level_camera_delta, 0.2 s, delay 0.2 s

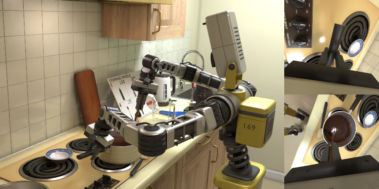R 4 431 1445, -21 98 -6, -96 -22 -20, 9. L -186 581 1247, -37 91 19, -77 -41 49, 23. Base. Camera 673, 1 25 97, 100 -4 0

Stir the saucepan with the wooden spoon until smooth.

R456507513505502505491 L499500500500499500494 B500500500
